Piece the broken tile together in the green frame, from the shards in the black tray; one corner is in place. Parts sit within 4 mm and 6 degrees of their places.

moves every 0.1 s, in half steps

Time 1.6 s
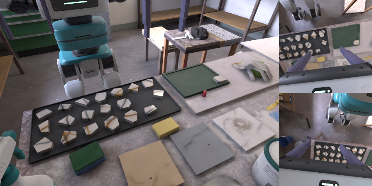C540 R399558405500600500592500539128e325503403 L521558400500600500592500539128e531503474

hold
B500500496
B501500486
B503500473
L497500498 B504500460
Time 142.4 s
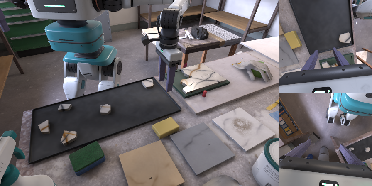C540 R350558420500600500598500480128e288504461 L521610391501600500469500595065e546540465

L379500429501486503500
L382500429499486502500
L382500429499486502500
L382500429499486502500
L380500428499486502500e446498383
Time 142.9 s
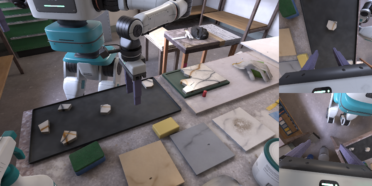C540 R350558420500600500598500480128e288504461 L491610374500600501458499591065e539541432

L379500429497488501500e432494385
L379500429497488501500
L380504431499486502500
L382508429499486502500
L385512431499488502500
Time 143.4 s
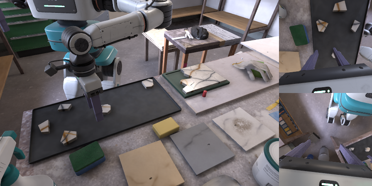C540 R350558420500600500598500480128e288504461 L458611354500600501446499584065e515541403

L393518437497488501500
L408526444497490501500
L429526455497492501500
L449524469499494502500
L472518481
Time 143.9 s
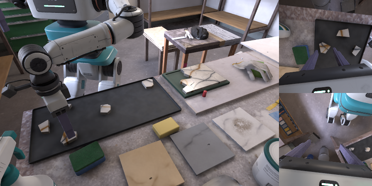C540 R349558420500600500598500480128e288504461 L435617341500600501439499579065e491545391

L488510490
hold
hold
L500500500
hold
hold
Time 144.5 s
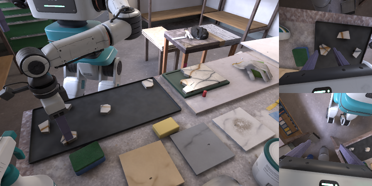C540 R350558420500600500598500480128e288504461 L434618340499600500439499579065e489545390

L500510500
L500520500
L499524502
L499524502
L500518500
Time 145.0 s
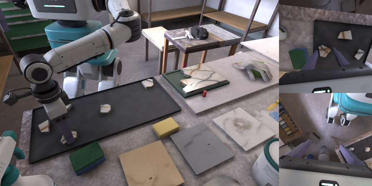C540 R350558420500600500598500480128e288504461 L433624340499600500439499579065e489548391

L501510498
hold
hold
L500500500500500500484
hold
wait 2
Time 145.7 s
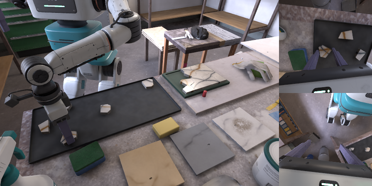C540 R350558420500600500598500480128e288504461 L434625340499600500439499579054e489548391

hold
hold
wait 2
L499480502
L501458503
L508446506498496499500
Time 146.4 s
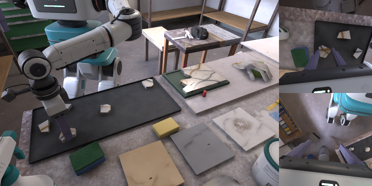C540 R350558420500600500598500480128e288504461 L434619340499600500439500579054e490546391

L520450513501492498500
Re501500498 L548462532501480498500e557474519
L576474552500468500500
L599486568502458501500
L613496579502454501500
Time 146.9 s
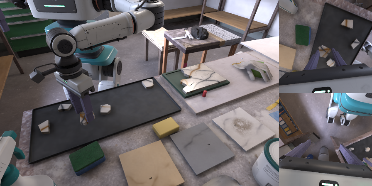C540 R350558420500600500598500480128e288504461 L452611353500600499420500559054e508541398

L618500583502452501500
L618500583503450499500
L618500583503450499500
L620502584503450499500
L620502584503450499500
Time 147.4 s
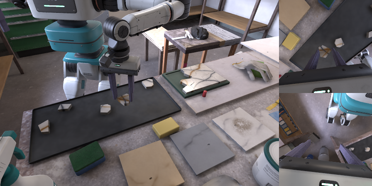C540 R350558420500600500598500480128e288504461 L485611375499600499401499517054e536541426

L618500583503450499500
L618500583501450498500
L618500583501450498500
L618500583501452498500e514498634
L618502583503452499500e503504629
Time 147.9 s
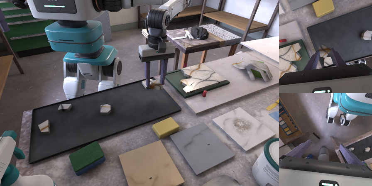C540 R350558420500600500598500480128e288504461 L517611398500600499404499470054e546540464

L616504582503452499500e490502620
L613506579501452498500e483498606
L605508574501456498500e479496587
L592510563501462498500e480498566
L572512550501470498500
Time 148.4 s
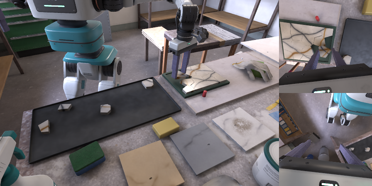C540 R350558420500600500598500480128e288504461 L543613416499600500423499437054e542540491

L551510536501478498500
L530506520501488498500
L513504509
L503502502500498500500
hold
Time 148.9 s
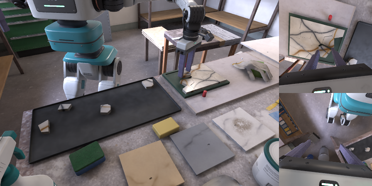C540 R350558420500600500598500480128e288504461 L551615421500600500430500428054e540539495

hold
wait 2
L501504498
L501508498
L501510498
L500510500
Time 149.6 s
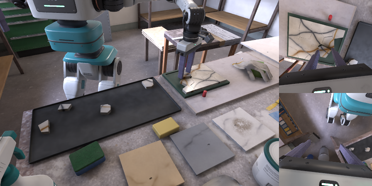C540 R350558420500600500598500480128e288504461 L551617421500600500430500428054e540539495

L500510500
L504508498
L506508499
L503506499
L503504499498500499510
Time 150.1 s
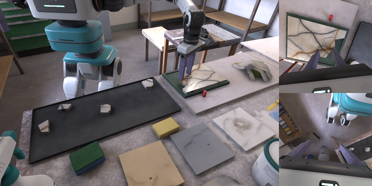C540 R350558420500600500598500480128e288504461 L552619421500600500430500428054e541539494

L503502499498500499506
hold
hold
hold
hold
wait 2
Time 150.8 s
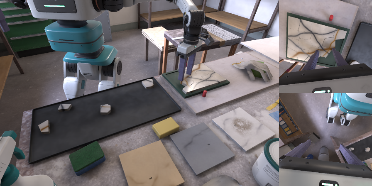C540 R349558420500600500598500480128e288504461 L552619421500600499430500428060e540539494

L500488500
L497474501e499504502
L490468501500498500500
L478468497500494500510
L447476494502484501500
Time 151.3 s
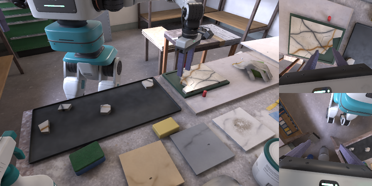C540 R350558420500600500598500480128e288504461 L548612420500600499433500426061e540539495

L413486490502474501519e503502495
L388496488500466500500e505504489
L377506486500462500500e512504472
L382518487500464500500
L395526488501468503500
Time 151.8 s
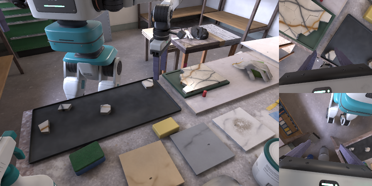C540 R349558420500600500598500480128e288504461 L518613417501600500459500409079e542539489

L418528494501476503500
L441526495499482502500
L466520497499488502500
L485512497
hold
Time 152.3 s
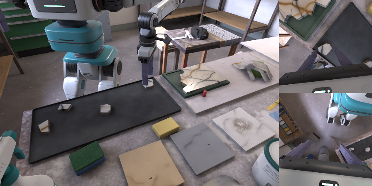C540 R350558420500600500598500480128e288504461 L507619416500600500470500404079e545539480

hold
L500500500
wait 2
L502510501
L502520501
L500524500e502506497
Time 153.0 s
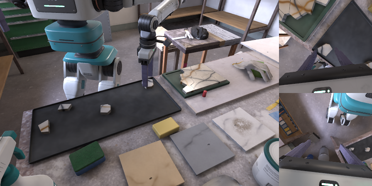C540 R350558420500600500598500480128e288504461 L507622416500600500470500405079e545538480

L499522502
L500516500
L500510500
L500506500
hold
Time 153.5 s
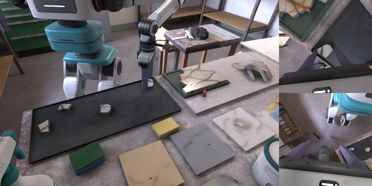C540 R350558420500600500598500480128e288504461 L507625416500600500470500404079e545539479

hold
L500498500500500500484
hold
L500500500
hold
hold
L500500500500500500495
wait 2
